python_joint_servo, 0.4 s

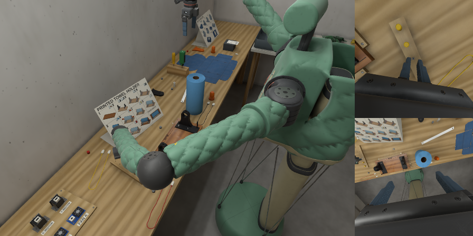R joints 119 44 -91 114 -63 98 -108, 629 -128 620, 0 0 -100, 0 -100 0, 110. L joints 88 59 -116 97 83 -72 -6, 728 466 69, -12 12 -99, 72 69 0, 17. Torso joints 849. Base. Camera 146 1041 1098, 32 -67 -67, -90 -43 -1
right.servo_j([2.083, 0.760, -1.590, 1.991, -1.099, 1.718, -1.879])
right.gripper.move(0.110)
left.servo_j([1.533, 1.033, -2.016, 1.693, 1.457, -1.262, -0.110])
left.gripper.move(0.017)
torso.move(0.849)
base.move(0.000, 0.000, 0.000)

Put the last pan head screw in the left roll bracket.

right.servo_j([2.081, 0.761, -1.591, 1.993, -1.101, 1.716, -1.878])
left.servo_j([1.495, 1.013, -2.028, 1.662, 1.443, -1.219, -0.108])
torso.move(0.851)
